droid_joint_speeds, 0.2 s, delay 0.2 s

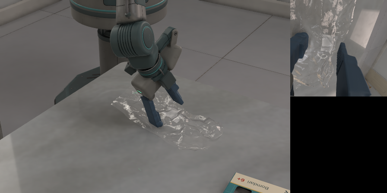R joints 6 77 71 33 57 -60, 601 49 496, -26 48 -84, -41 73 55, 66. Torso joints 25. Camera 1603 -235 1127, -84 17 -51, 20 98 0

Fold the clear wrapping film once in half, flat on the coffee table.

[-0.01, -0.07, 0.19, 0.06, -0.11, -0.08, 0.27, 0.000]
